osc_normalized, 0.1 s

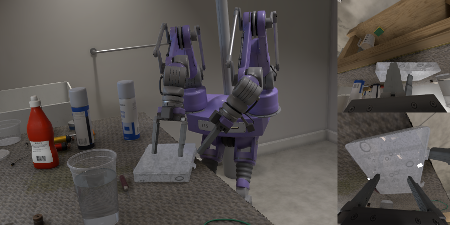R 681 39 48, 42 0 -91, 0 100 0, 80. L 605 123 28, 27 -57 -77, 90 44 -1, 0. Camera 1642 538 488, -86 -43 -28, -42 90 -8

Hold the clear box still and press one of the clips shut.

[0.001, -0.010, 0.000, 0.000, 0.000, 0.000, -1.00, -0.010, 0.026, -0.005, 0.000, 0.000, 0.000, 1.00]
